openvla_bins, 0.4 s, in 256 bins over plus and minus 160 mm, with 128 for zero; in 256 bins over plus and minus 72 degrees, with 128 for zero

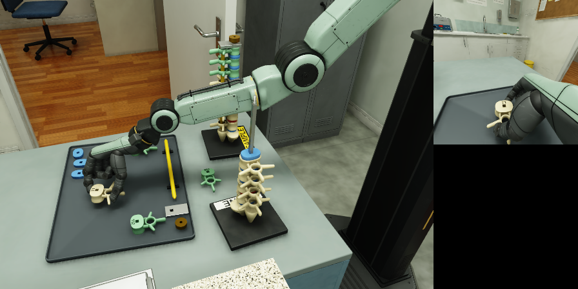R -299 120 900, -22 96 15, -92 -26 29, 33, tips 20 20 149, 20 90 150, 8 52 82, -14 49 73. Base. Camera 686, 0 -80 -60

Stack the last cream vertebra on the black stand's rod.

159 121 115 128 142 138 39 128 128 128 128 128 128 128 128 125 128 129 125 128 128 128
